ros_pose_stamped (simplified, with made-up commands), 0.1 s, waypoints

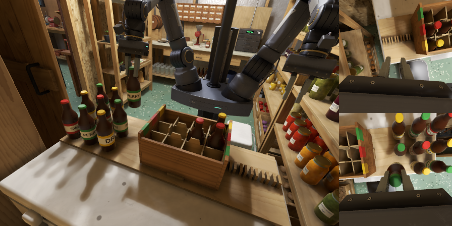R 435 -298 283, 25 0 -97, -1 -100 0, 26. L 422 268 296, 33 -9 -94, -27 -96 0, 23. Base. Camera 979 63 500, -80 -28 -53, -36 93 5
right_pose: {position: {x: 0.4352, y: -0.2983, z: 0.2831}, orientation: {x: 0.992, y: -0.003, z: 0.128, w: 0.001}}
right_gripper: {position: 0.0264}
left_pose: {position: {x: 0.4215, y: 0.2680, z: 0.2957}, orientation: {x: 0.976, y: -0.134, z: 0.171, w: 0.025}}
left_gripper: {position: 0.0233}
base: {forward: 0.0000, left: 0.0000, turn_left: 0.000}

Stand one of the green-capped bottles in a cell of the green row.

right_pose: {position: {x: 0.4674, y: -0.2430, z: 0.3231}, orientation: {x: 0.991, y: 0.000, z: 0.132, w: -0.001}}
right_gripper: {position: 0.0003}
left_pose: {position: {x: 0.4224, y: 0.2688, z: 0.2955}, orientation: {x: 0.976, y: -0.132, z: 0.170, w: 0.024}}
base: {forward: 0.0000, left: 0.0001, turn_left: 0.000}
